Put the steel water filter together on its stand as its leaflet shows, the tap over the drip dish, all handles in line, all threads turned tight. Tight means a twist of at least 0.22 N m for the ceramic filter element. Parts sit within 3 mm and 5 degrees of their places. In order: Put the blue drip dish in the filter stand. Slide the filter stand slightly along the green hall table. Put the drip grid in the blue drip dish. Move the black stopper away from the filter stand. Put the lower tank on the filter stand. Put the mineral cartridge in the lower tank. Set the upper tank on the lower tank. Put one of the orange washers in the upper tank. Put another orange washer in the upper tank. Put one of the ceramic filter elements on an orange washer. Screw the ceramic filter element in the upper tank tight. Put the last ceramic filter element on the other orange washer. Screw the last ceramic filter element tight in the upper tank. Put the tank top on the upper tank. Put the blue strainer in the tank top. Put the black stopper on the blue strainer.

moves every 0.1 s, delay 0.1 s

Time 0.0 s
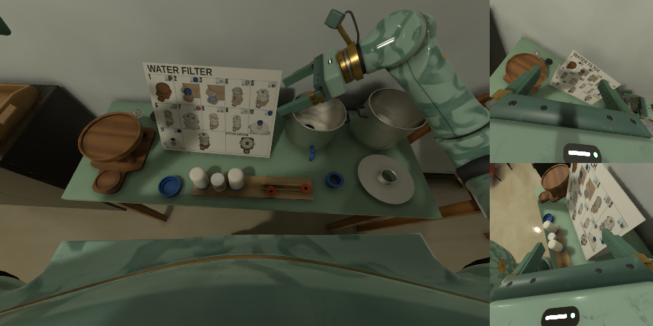C563 R523576335422562509522514596110e611571281 L408536313512559580594467510110e365557238 E499563

hold
R500497499e502495500 L500497499
R500490499e504484499 L500490499e498486492
R500482499501500500500e504474498 L500482498e497475488
R500476498e504468498 L500476497e497469488
R501472499e503467499 L501472498501500500500e497465490
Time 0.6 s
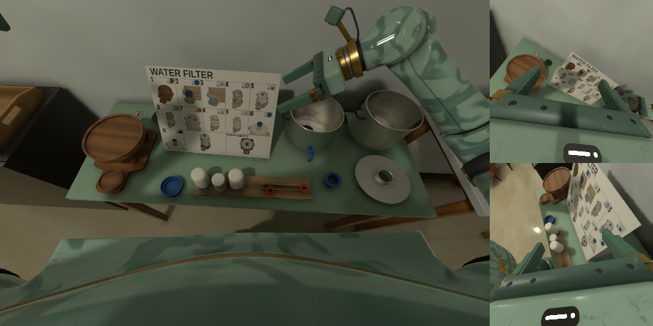C563 R522576336422562509522513597110e612569283 L408535314512559580594467510110e365555237 E499563

R501475500e501470498 L500475500e498469492
R500478500e500473498 L500478500e499473494
R500479500e500474498 L500479500e499475495
R500479500e500474498 L500479500e499475495
R500481500e500475498 L500480500e499475495
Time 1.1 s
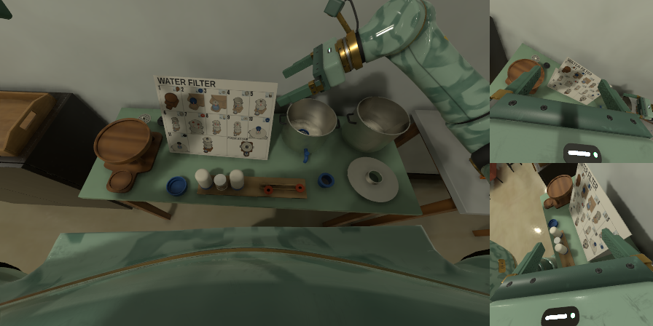C563 R522574340422562510522513597110e613565286 L408534318512559580594467510110e363550237 E499563

R500482500e500476498 L500482500e499476495
R501485500e500478497 L500485500e500480496
R501491500e500482497 L500491500499500500500e501488497
R500498500499500500500e500490498 L500497500e501495499
Re500497500 Le500499499
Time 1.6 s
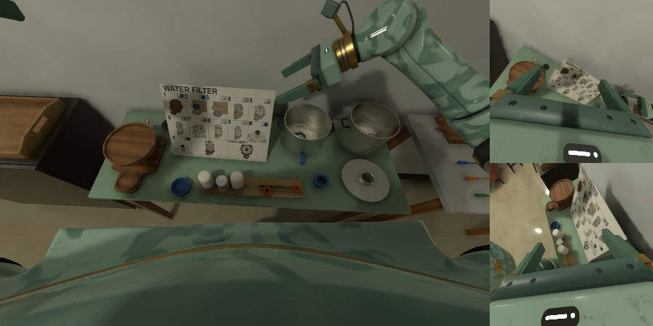C563 R522577343422562509522513597110e613562287 L408536322512560580594467511110e363549237 E499563

hold
hold
hold
B500503498
B502510494
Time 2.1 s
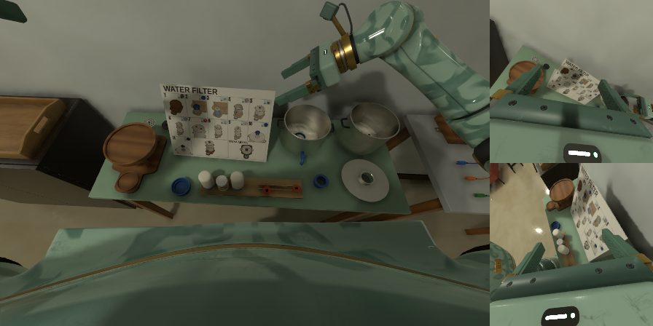C563 R522577343422562509522514596110e613562287 L408536322512560579594467511110e363549237 E499563

L499500500 B504520487
B507531480
R497499500 B509541474
B510548469
B511552466
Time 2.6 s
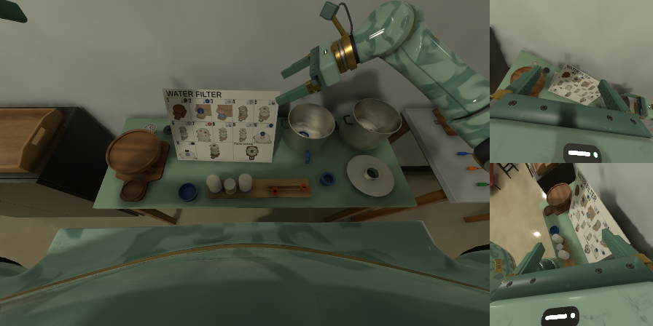C563 R522577343422562509522514596110e614562288 L408536322511560579594468511110e365549235 E499563

B513555465
B513555465
B512553466
B510548468
B509541473
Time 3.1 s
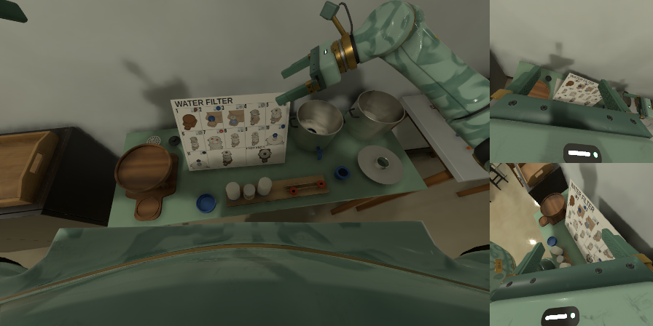C563 R522577343422562509522514596110e615562288 L408536322512560579594467511110e366549235 E499563

B507533479
B505523486
B502512493
hold
hold
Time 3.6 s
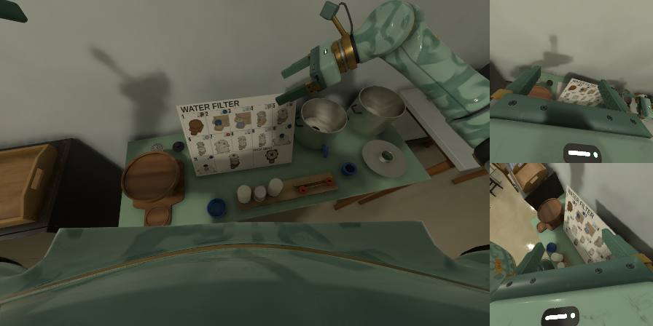C563 R522577343422562509522514596110e614561287 L408537322512560579594467511110e364549237 E499563

hold
hold
hold
hold
hold
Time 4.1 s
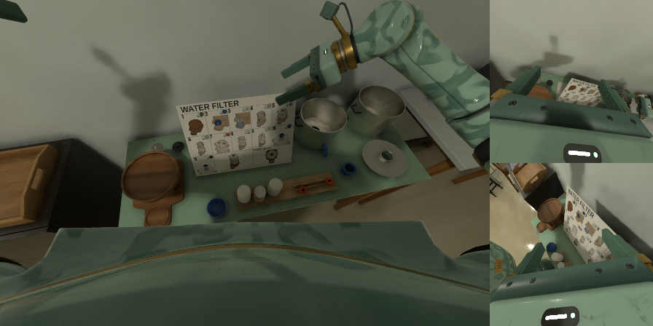C563 R522577343422562509522514596110e613562287 L408536322512560579594467511110e363549237 E499563

hold
hold
R498498500503500503500 L504507502499503500500
R497496500506499508500 L511516505497507499500
R498491501511500516500 L520530511493512499500
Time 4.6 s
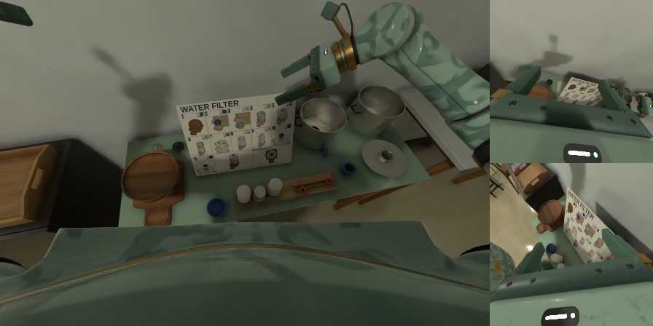C563 R522576343420559511522512597110e613562287 L409539322514560578594467508110e363549237 E499563

R499487503515502521500 L526539514491516499500
R504486504515505519500 L523536512493514500500
R508488505512507515500 L517528507495510500500
R510489505510507513500 L514523505495509500500
R511489505509507512500 L513522505495508500500e497460500
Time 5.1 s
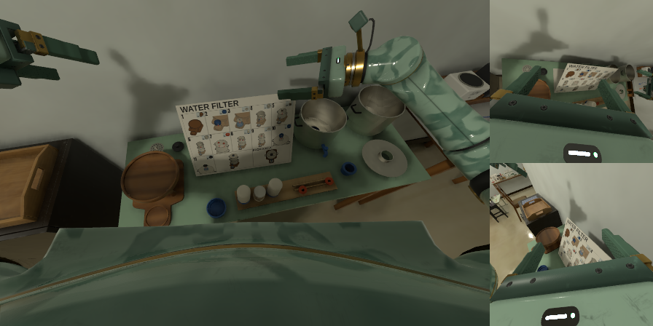C563 R524570345408529527527496596110e616572276 L420556328531569565594467491110e363545239 E499563

R513488506510509512500 L513523506495508500500e500427499
R524487509512514513500 L517530506495509501500e509414511
R536485511513519515500 L524539507494511502500e516433532
R548484512513524516500 L526546506494512503500e519461545
R559486511512528514500 L527554503493512503500
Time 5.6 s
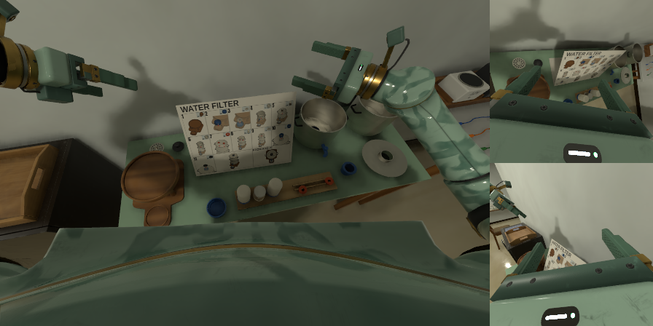C563 R537563350415499553552487584110e617581262 L429573332539577551592468479110e365512245 E499563

R567488508511531512500 L528559498494511504497
R571490504510531510500 L528561492495509505500
R572491499509531507500 L528560487496507505500e515524545
R571490494509531504500 L526559482497506505500e509538536
R566490490508530502500 L522554479499505505500e511539530
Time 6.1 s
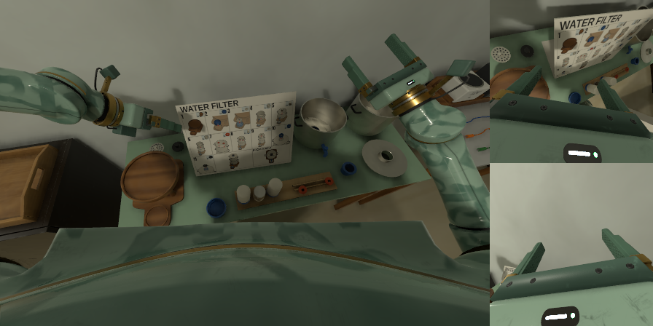C563 R573557352457474587590487541110e614590239 L443604328539585536590473466107e376510272 E499563

R553493490506525500500 L518543480500503504500e514524526
R543495491504520499500 L516535481501502503497e524509529
R539496492503519499500 L513532481501502503500e537498536
R538499492501519501500 L511527481501502503500e548491539
R538504491498518503500 L507514488e540488528
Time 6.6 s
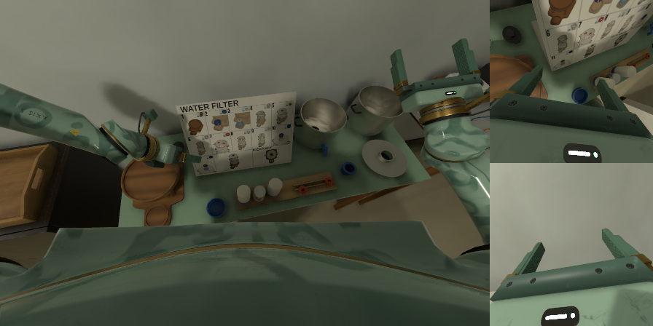C563 R599555348495467594599484499110e620584227 L452626318534587535590480461104e388520290 E499563

R538507490496518504500
R533507491496516504500
R518504495498510502500
hold
hold
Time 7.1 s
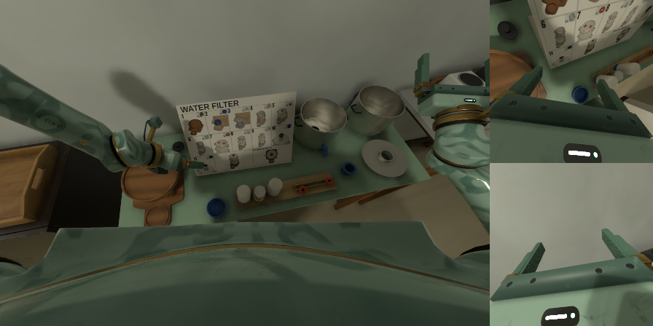C563 R614558344520472594596488476110e622581223 L453628317534587535590481460104e398518297 E499563

L500500500
hold
hold
R500499500
R500498500
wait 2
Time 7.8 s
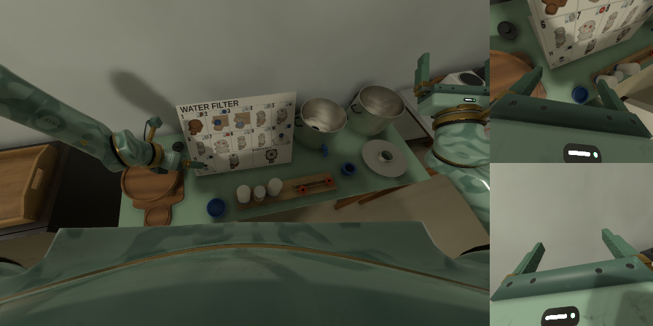C563 R614557344520472594596489476110e622581223 L453628317534587535590481460104e398518297 E499563

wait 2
L498499500501501501500
L494498502502502502500
L488497504503503503500
L482496505505504504500
L477494507507505506500
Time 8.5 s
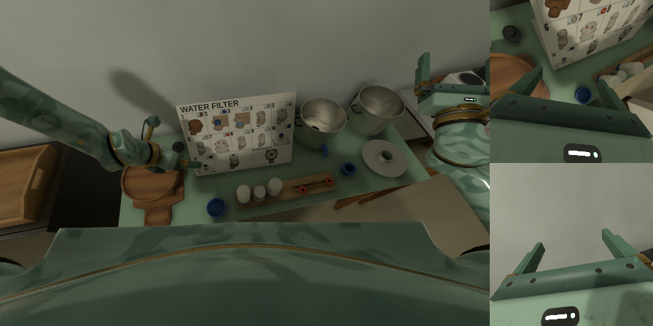C563 R614557344520472594596489476110e622581223 L450628317532587536589485458104e397516296 E499563

L472493507509506508500
L468491508510508509500
L463489508511509510500
L460487506511510511500
L458486504512511513500
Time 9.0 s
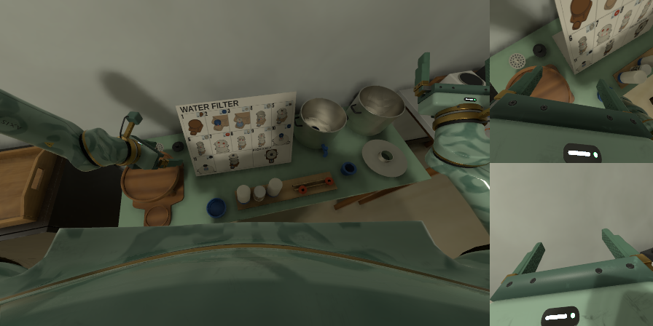C563 R614557344520472594596489476110e622581223 L434623321525585547583505445104e390511289 E499563

L457485501513512514500
L456484498513513515500
L457483494513513516500
L460484490513514516500
L465485485513515516500e482493467
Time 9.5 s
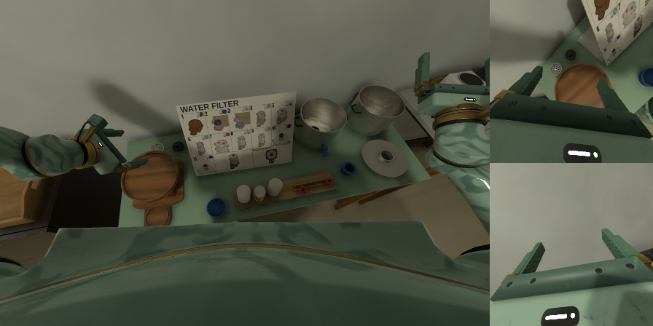C563 R614557344520472594596489476110e622581223 L412615321517578561563539433104e381504276 E499563

L471487481513516516500e481497464
L478489477513517516500e481501462
L486492474513518515500e481505460
L495494472513519514500e483509460
L506497471514520513500e484515462
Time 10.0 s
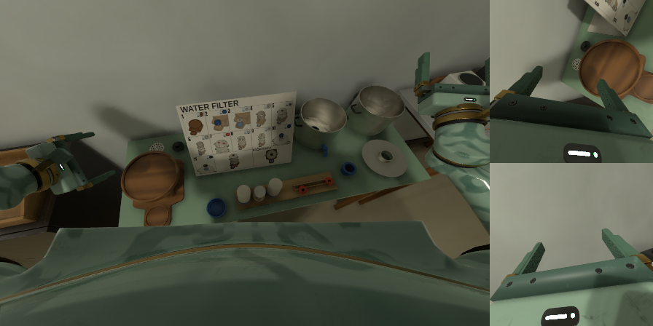C563 R614557344520472594596489476110e622581223 L398609310517566573525569432104e372503256 E499563

L517498470515522512500e485519463
L527499470516523511500e487523465
L537498471518523509500e489528469
L540492477523519507500e490532474
L529480489528509505500e493533479
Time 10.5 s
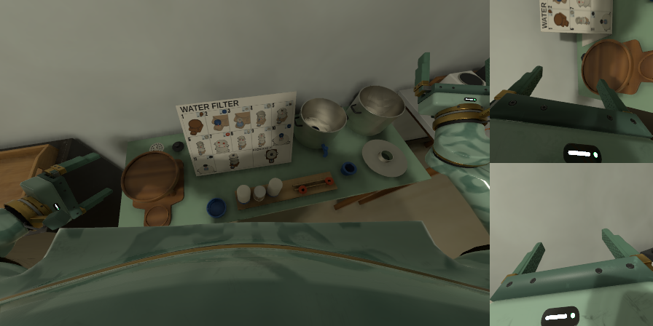C563 R614557344520472594596489476110e622581223 L409607294535549580483587454104e364513237 E499563

L514471499532498504500e495534484
L506467501533491505500e496534489
L503467500532488506500e497535496
L496474503527484504500e500538502
L485493512518478500500
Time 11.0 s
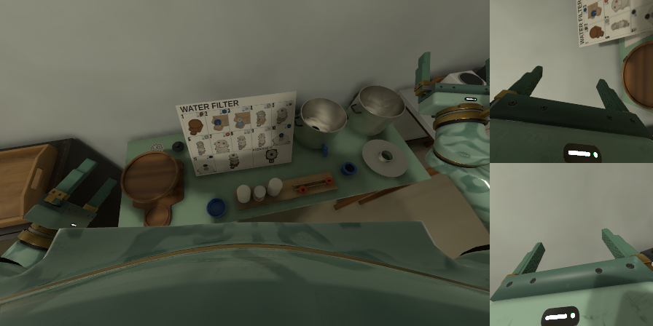C563 R614557344520472594596489476110e622580223 L418593291530504595471596506104e362530230 E499563

L482516525504475496500
L487534533489476490500e507543515
L493542533481479484500e509538509
L497545525478481481500e510535503
L502544518478482479500e510533501
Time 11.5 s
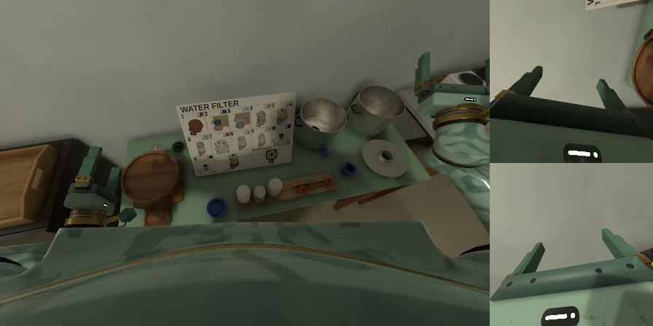C563 R614557344520472594596489476110e622581223 L413602304491502600479598496104e364553236 E499563

L505543511477483478500e511531498
L509541505478485476500e512529494
L513538499479486475500e512527491
L516533495480487475500e513525489
L518528493482488476500e513523487
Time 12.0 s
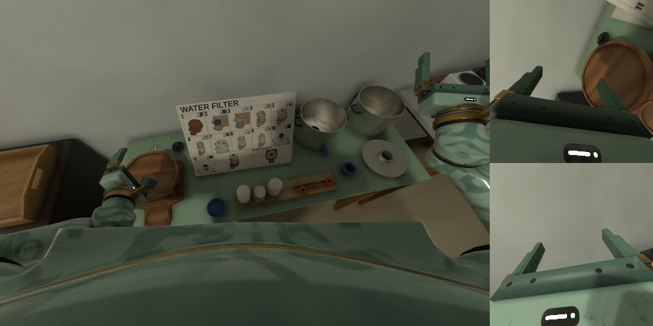C563 R614557344520472594596489476110e622581223 L416624309474547584525587459104e370570234 E499563

L519522491484489476500e513520486
L520518491485490476500e512517485
L519513491487491477500e512515485
L518509491489491478500e511513485
L517506491490492479500e511511485
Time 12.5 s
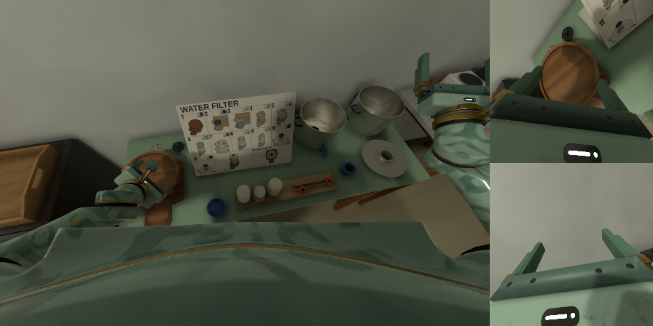C563 R614557344520472594596489476110e622581223 L426636305488578561567552447104e377580227 E499563

L515503493492493481500e510510485
L513500494493493483500e509508486
L511498495495494485500e509507487
L509497496496494487500e508506488
L507497496497495488500e506504490
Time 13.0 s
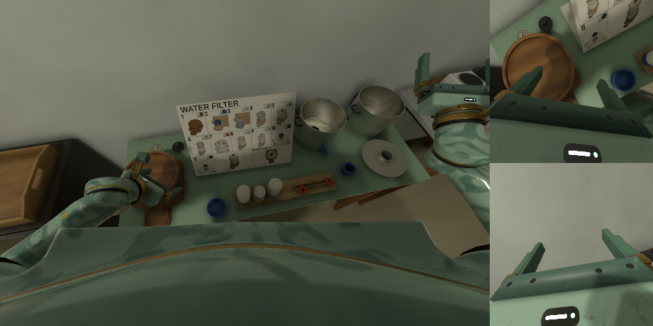C563 R614557344520472594596489476110e622581223 L434637301509587549586518453104e383585219 E499563

L505497497497496490500e505503491
L503498498498497493500e504502494
L502498499499498495500
Le502501497
L501500500500499499500
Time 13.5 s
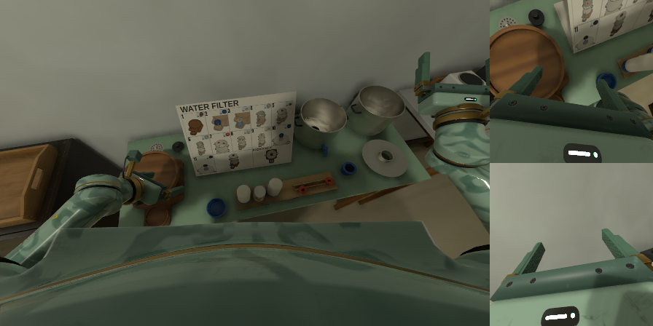C563 R614557344520472594596489476110e622581223 L437636300520587546591501459104e385586215 E499563

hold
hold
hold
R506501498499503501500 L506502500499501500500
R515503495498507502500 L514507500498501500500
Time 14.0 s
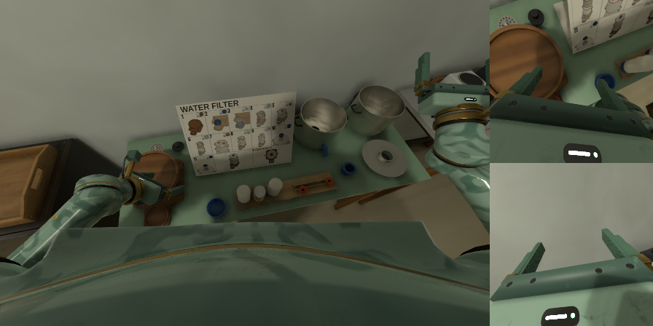C563 R615557344521472594596489475110e622581223 L437636300520587546591500459104e386587214 E499563

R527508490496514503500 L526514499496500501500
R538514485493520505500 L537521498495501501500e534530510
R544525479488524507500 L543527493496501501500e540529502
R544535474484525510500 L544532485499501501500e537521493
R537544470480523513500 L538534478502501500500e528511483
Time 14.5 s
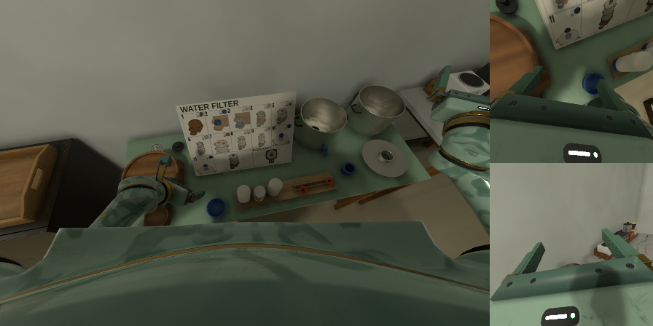C563 R632566336551488585585492448110e621581220 L455647298520590540591499458104e399599218 E499563

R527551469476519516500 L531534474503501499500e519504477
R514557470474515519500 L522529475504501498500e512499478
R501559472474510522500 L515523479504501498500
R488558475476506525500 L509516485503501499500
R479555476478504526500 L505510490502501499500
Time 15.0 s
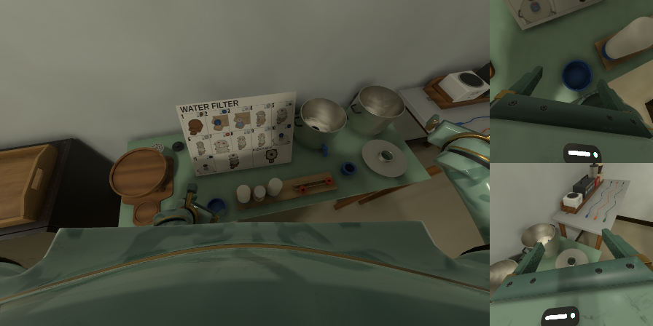C563 R641594321566541562572489431110e617585217 L468662286522587544590500456104e409601209 E499563

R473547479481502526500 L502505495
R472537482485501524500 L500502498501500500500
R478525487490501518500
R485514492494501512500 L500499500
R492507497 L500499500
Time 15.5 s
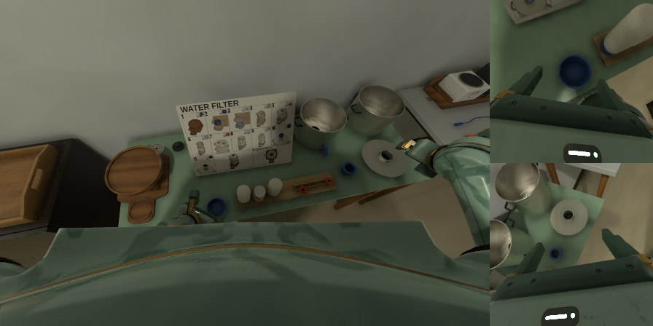C563 R628614312544578545572499431110e613589218 L469664285523586546590500456104e410601207 E499563

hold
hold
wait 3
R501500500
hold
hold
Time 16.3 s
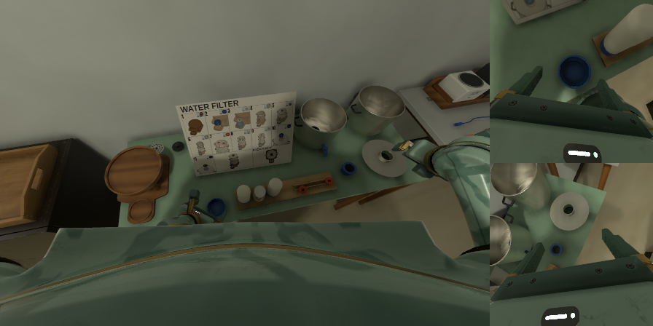C563 R627616312542580543572500431110e613589218 L469664285523586546590500456104e410601207 E499563

hold
L504504503
L509510506
L510517508
L509520509
R500500500 L505517506
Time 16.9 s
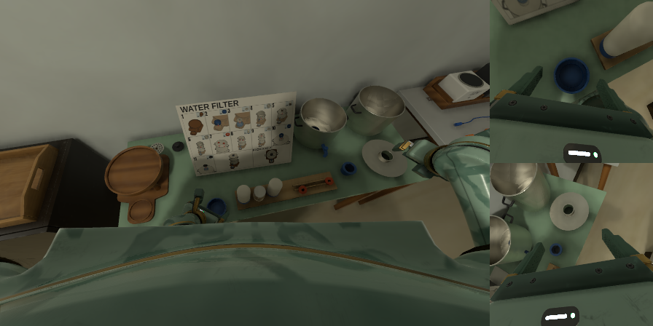C563 R627616312542580543572500431110e613589218 L472668287522586546590500456104e413603209 E499563

L502511503500500499460
L500505500500500499460
L500501500500499500460
L500500500500499500490
L500500500500500500490
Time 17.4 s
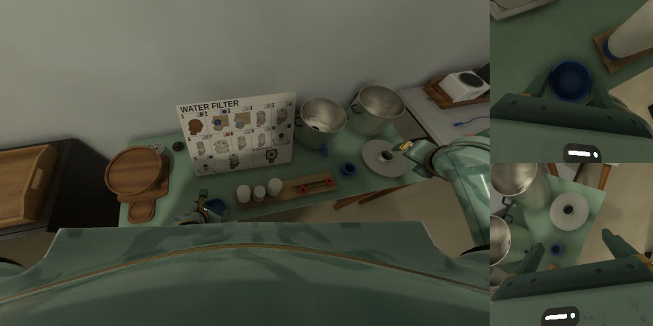C563 R628616312542580543572500431110e613589218 L474674288523586546590500456075e415605212 E499563

L499500500500500500490
hold
hold
hold
L498493500
L494486502499498500500e498498496
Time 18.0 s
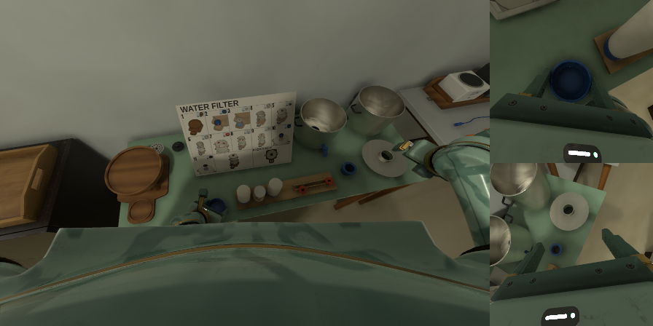C563 R628616312542580543572500431110e613589218 L474673288523586546590500456075e415605212 E499563

L481480506497495501500e494496496
L467475509496493501500e487494498
L456472511495490501500
L448470512495488501500
L444471510496487501500e474486499
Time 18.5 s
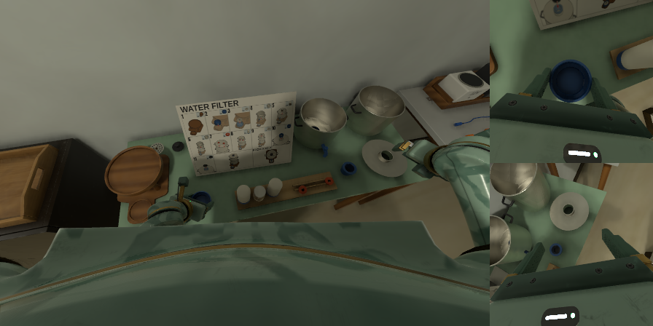C563 R628616312542580544572500431110e613589218 L458661293516589543595498468075e409602210 E499563

L443474506497487500500e473482495
L442475500498486500500e470477490
L441476493500486500500e469471483
L443481486502486500500e473465473
L445487480504487500500e481462466
